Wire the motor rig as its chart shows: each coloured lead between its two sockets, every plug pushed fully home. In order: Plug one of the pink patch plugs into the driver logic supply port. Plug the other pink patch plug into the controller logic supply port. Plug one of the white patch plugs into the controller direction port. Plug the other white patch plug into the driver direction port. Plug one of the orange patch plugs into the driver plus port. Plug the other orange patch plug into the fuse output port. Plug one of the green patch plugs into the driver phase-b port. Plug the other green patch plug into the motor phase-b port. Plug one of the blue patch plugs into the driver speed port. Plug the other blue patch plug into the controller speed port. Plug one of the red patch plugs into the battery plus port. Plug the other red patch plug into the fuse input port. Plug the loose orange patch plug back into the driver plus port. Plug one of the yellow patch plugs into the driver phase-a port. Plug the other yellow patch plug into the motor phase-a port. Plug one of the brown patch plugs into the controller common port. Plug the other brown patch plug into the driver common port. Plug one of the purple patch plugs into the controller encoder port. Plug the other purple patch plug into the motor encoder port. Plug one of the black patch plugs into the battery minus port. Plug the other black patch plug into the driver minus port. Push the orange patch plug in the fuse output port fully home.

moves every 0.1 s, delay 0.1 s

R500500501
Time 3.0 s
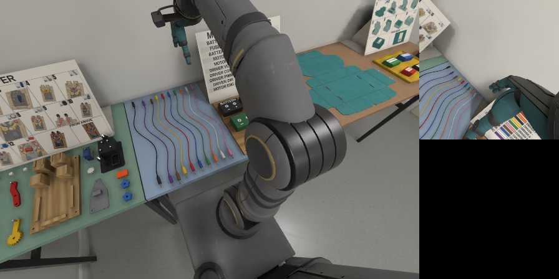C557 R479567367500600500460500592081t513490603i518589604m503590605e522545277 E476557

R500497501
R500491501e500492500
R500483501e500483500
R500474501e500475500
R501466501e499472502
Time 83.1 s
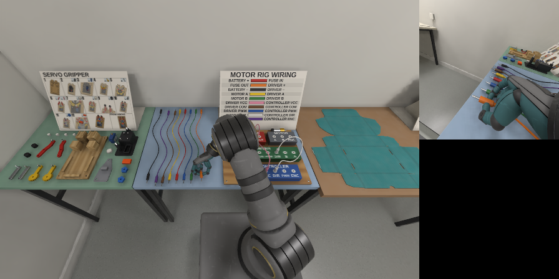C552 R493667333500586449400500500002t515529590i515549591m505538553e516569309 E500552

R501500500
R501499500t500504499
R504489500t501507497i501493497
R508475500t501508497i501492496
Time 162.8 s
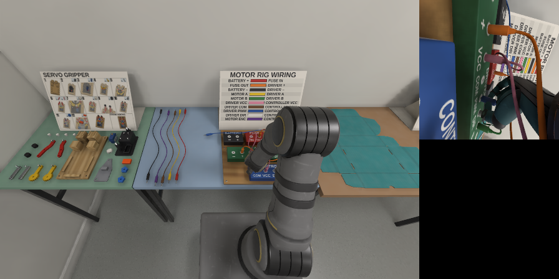C552 R572659361575564515483497599000t512533589i515550591m505538552e544554301 E500552

hold
hold
hold
R500506500498497500500t506514492i503485491
R500504499498495500500t504505497i501493496m500498503
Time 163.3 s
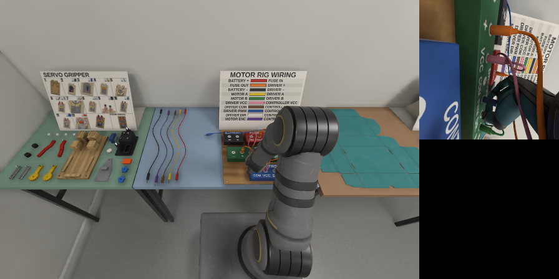C552 R570662359575565514484497599000t511533589i515550591m505538552e542557300 E500552

R500502499498493500500t504494501i500503500m500499505
R501500499499494500500t503489503i499506501m500499506
R501499500499497500500t503489503i499507501m500500506
R503499500500502500500t501492501m500500506
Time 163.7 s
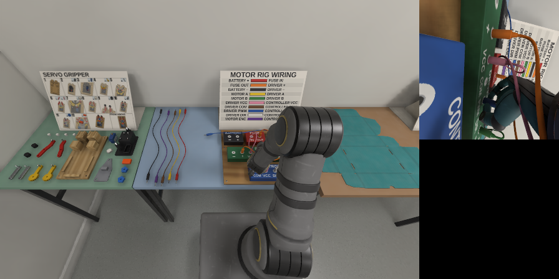C552 R571660360574565519477498597007t514526590i515554591m505537556e545554300 E500552

R503499501500505500500t501498500i500502500m500500505
R502499501500506500500t500500499m500500506
R498495500500505500500m500501506
R493488499m500501507
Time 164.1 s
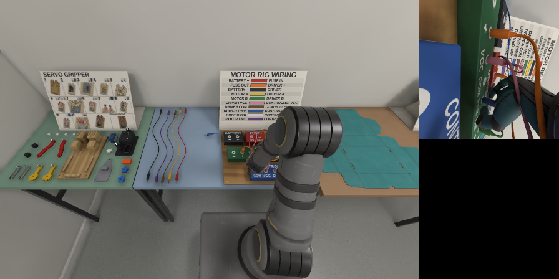C552 R571659360574565516481498598012t515522591i514557592m505536560e544554299 E500552

R487474499m500502507
R481459499500501502500m500501504
R473446504499501508500m500500498
R464441513498502516500m500499496
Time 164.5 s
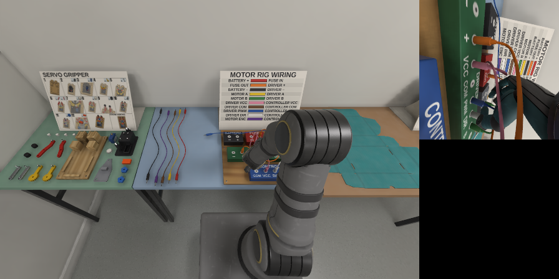C552 R566649359573566514483498599013t515522590i514557592m505537567e541548289 E500552

R452447525497502525500
R440458536496502531500
R432472543496502536500m500500499
R428484547496502538500
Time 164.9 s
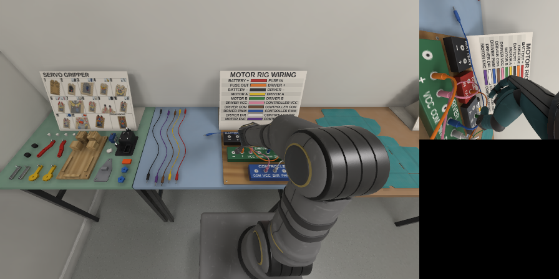C552 R552636367556582509487498599013t515522590i514557592m505536563e540544279 E500552

R427497549496503540500
R429509550496503541500
R432522549496503540500
R437533546496503539500
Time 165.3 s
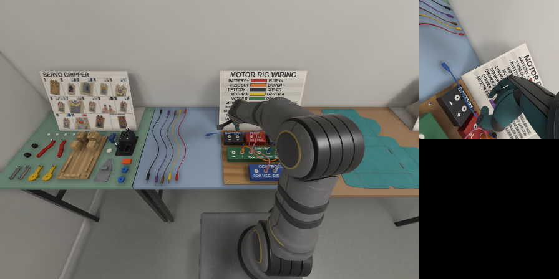C552 R528635381519598504490498600013t515522590i514557592m505537563e540547287 E500552

R444547540496504537500
R453559532496504533500
R466566521497503526500
R477566511498502519500
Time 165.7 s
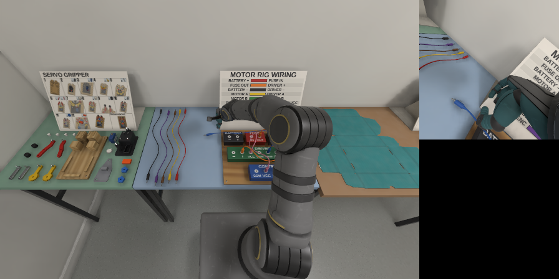C552 R509649393481598499494499600013t515522590i514557592m505537563e544558304 E500552

R488555503
R494542499
R498525498
hold
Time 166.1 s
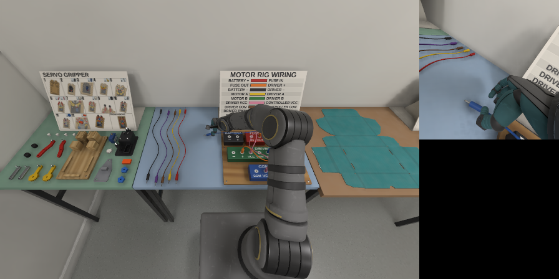C552 R504666395469595499495500600013t515522590i514557592m505537563e545570315 E500552

hold
hold
hold
hold
R496508499500503503500
